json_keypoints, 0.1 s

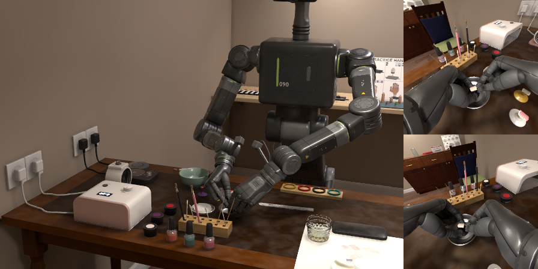R 550 -116 34, 42 56 -71, 80 -60 0, 0, tips 13 40 126, 17 51 125, 6 44 66, -10 42 59, -21 41 54. L 559 -90 29, -22 -47 -86, -91 42 0, 4, tips 15 -33 125, 15 -62 126, 6 -43 75, -10 -40 66, -22 -39 60. Base. Camera 1889 291 662, -90 -33 -28, -35 94 0
{"right": {"points": [499.1, -183.4, 119.2, 542.0, -110.3, 33.6, 558.0, -122.4, 33.7], "thumb": [13.3, 40.5, 125.8], "index": [16.6, 51.1, 125.5], "middle": [6.4, 43.7, 66.0], "ring": [-9.7, 41.6, 59.1], "little": [-21.4, 40.7, 53.6]}, "left": {"points": [584.6, -34.2, 131.9, 547.8, -84.9, 28.8, 569.8, -95.1, 28.8], "thumb": [15.3, -33.3, 124.7], "index": [15.5, -61.6, 125.9], "middle": [6.2, -43.4, 74.6], "ring": [-9.7, -40.1, 65.7], "little": [-21.7, -39.3, 59.6]}, "base": [0.0, 0.0, 0.000]}

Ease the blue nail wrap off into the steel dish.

{"right": {"points": [499.1, -183.2, 119.4, 542.0, -110.1, 33.8, 558.0, -122.2, 33.9], "thumb": [15.4, 50.9, 122.9], "index": [17.9, 41.5, 122.0], "middle": [6.4, 43.7, 66.5], "ring": [-9.8, 41.4, 59.1], "little": [-20.9, 40.1, 54.0]}, "left": {"points": [584.6, -34.1, 131.9, 549.7, -85.8, 28.9, 567.8, -94.2, 28.9], "thumb": [15.2, -38.4, 124.7], "index": [16.5, -54.7, 126.1], "middle": [6.1, -43.4, 74.6], "ring": [-9.8, -40.2, 66.2], "little": [-21.3, -38.9, 59.5]}, "base": [0.0, -0.1, 0.000]}
